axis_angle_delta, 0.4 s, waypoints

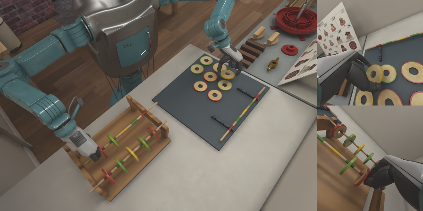R 574 -437 103, 0 0 -100, 99 12 0, 0, tips 15 37 125, 16 55 126, 6 44 67. L 602 224 62, 8 -17 -98, -79 -61 5, 41, tips 15 -8 124, 15 -84 125, 6 -44 68. Base. Camera 921 -379 742, -47 30 -83, 62 78 -7

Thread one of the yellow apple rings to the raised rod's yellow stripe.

right position: 0.0 0.0 0.1; thumb: 0.1 0.6 -0.2; index: 0.1 -0.6 -0.2; middle: 0.0 0.0 0.0
left position: -2.4 -11.3 2.4; rotation: -0.82 -0.37 -0.43 22.3; gripper: 2.6; thumb: 0.0 -0.4 0.0; index: 0.0 0.4 0.0; middle: 0.0 0.0 -0.1
base: 0.0 0.0 0.0
